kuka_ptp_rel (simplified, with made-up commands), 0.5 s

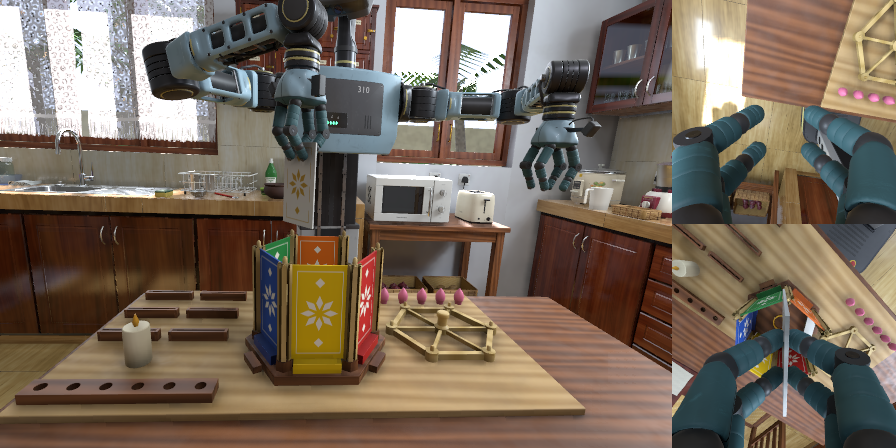R joints 85 47 -73 107 -90 104 118, 455 -179 349, 0 -1 -100, -52 85 -1, 0, tips 19 -5 131, 19 8 131, -19 7 131, -19 -6 130. L joints 87 76 -83 105 -90 94 -61, 445 372 303, 0 0 -100, 0 -100 0, 32, tips 19 24 131, 19 -24 131, -19 -24 131, -19 24 131. Torso joints 819. Base. Camera 1060 -259 347, -95 24 -20, 23 97 4

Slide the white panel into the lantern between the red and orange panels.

R: PTP_REL {A1 2.87, A2 -16.99, A3 -4.78, A4 -15.10, A5 -1.56, A6 -2.70, A7 10.48}
R: GRIP(0.5)
L: PTP_REL {A1 0.10, A2 0.03, A3 0.09, A4 0.18, A5 0.05, A6 0.17, A7 0.15}
L: GRIP(32.5)
